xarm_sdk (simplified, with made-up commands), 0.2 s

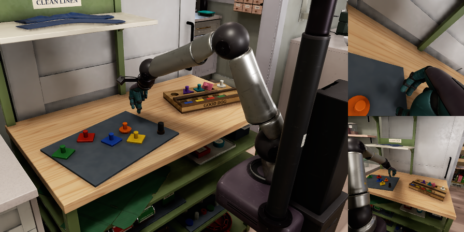R 621 129 90, 4 -1 -100, 96 -27 4, 29, tips 14 25 125, 24 69 125, 6 69 125, -10 40 66, -22 39 59. Base. Camera -322 758 625, 67 -59 -45, -66 -75 2
arm.set_servo_cartesian([621.2, 129.4, 90.3, 177.5, 0.0, 74.3])
arm.set_gripper_position(253)
arm.move_thumb(14.4, 25.3, 124.5)
arm.move_index(23.9, 68.6, 125.3)
arm.move_middle(6.3, 69.2, 125.0)
arm.move_ring(-10.0, 39.8, 65.6)
arm.move_little(-21.7, 39.1, 59.3)
base.move(0.0, 0.0, 0.0)

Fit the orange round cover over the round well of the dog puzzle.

arm.set_servo_cartesian([606.9, 189.3, 84.8, 177.8, -0.2, 74.3])
arm.set_gripper_position(252)
arm.move_thumb(14.5, 25.4, 124.5)
arm.move_index(23.9, 68.4, 125.2)
arm.move_middle(6.5, 69.8, 125.0)
arm.move_ring(-10.0, 39.9, 65.8)
arm.move_little(-21.5, 38.6, 58.9)
